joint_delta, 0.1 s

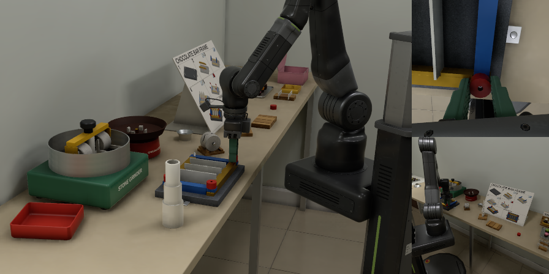R joints -76 27 116 0 38 32, 205 303 56, 0 0 -100, 68 -73 0, 25. Torso joints 408. Base. Camera -958 1314 639, 75 -58 -32, -61 -79 1

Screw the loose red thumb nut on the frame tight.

R500501500500500769475 B500500500
